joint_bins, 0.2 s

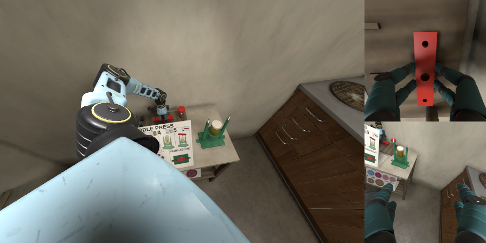R joints -1 59 29 110 -74 84 -154, 457 -333 453, 45 68 -58, 89 -33 31, 112, tips 19 -66 131, 19 66 131, -19 66 131, -19 -66 131. L joints 56 74 -105 68 -80 42 47, 354 552 44, 0 0 -100, 56 83 0, 27, tips 18 22 130, 19 -22 131, -19 -22 131, -19 22 131. Torso joints 864. Base. Head 49 54. Camera 102 56 754, 38 44 -81, 75 -66 0

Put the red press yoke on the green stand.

128 128 128 128 128 128 128 255 128 128 128 128 128 128 128 128 128 128 128 128 143 149 133 161 108 146 147 29 128 128 128 128 128 128 128 128 128 128 128 128 128 128 128 128 128 128
